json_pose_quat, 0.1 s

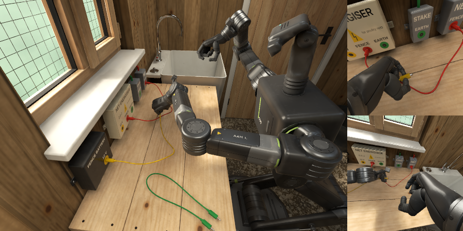R 341 -301 302, 16 34 -93, 91 -42 0, 13, tips 17 27 107, 17 66 108, 6 44 74, -10 40 66, -22 39 59. L 566 -225 42, -3 -41 -91, -99 -9 7, 1, tips 18 -34 106, 18 -57 108, 7 -44 63, -10 -41 56, -22 -41 51. Base. Camera 408 574 641, 9 -78 -62, -99 -11 -1
{"right": {"position": [0.341, -0.301, 0.302], "rotation": [0.101, -0.828, -0.528, -0.161], "gripper": 0.013, "thumb": [0.017, 0.027, 0.107], "index": [0.017, 0.066, 0.108], "middle": [0.006, 0.044, 0.074], "ring": [-0.010, 0.040, 0.066], "little": [-0.022, 0.039, 0.059]}, "left": {"position": [0.566, -0.225, 0.042], "rotation": [0.165, 0.728, -0.653, 0.129], "gripper": 0.001, "thumb": [0.018, -0.034, 0.106], "index": [0.018, -0.057, 0.108], "middle": [0.007, -0.044, 0.063], "ring": [-0.010, -0.041, 0.056], "little": [-0.022, -0.041, 0.051]}, "base": [0.000, 0.000, 0.000]}

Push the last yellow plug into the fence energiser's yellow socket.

{"right": {"thumb": [0.017, 0.027, 0.106], "index": [0.018, 0.067, 0.108], "little": [-0.021, 0.039, 0.058]}, "left": {"position": [0.571, -0.189, 0.071], "rotation": [0.206, 0.791, -0.568, 0.100], "gripper": 0.000, "thumb": [0.019, -0.049, 0.098], "index": [0.022, -0.042, 0.099], "middle": [0.007, -0.045, 0.061], "ring": [-0.010, -0.043, 0.055], "little": [-0.022, -0.042, 0.050]}}
